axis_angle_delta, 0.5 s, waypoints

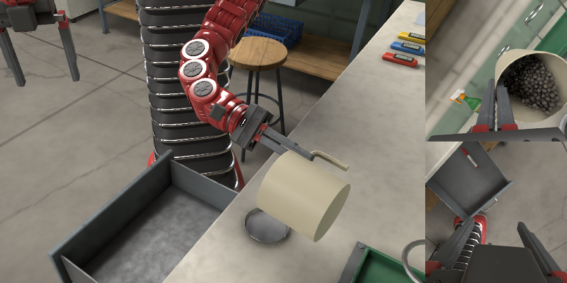R 645 -322 498, 0 0 -100, 0 -100 0, 80. L 818 98 388, 81 59 -6, 38 -59 -71, 3. Camera 1273 -144 840, -75 13 -64, 18 98 0

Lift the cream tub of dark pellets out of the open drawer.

right position: 0.0 0.0 0.0; rotation: -0.27 -0.69 -0.67 0.1
left position: -0.2 -0.1 0.2; rotation: 0.45 -0.89 0.02 1.6; gripper: 0.0
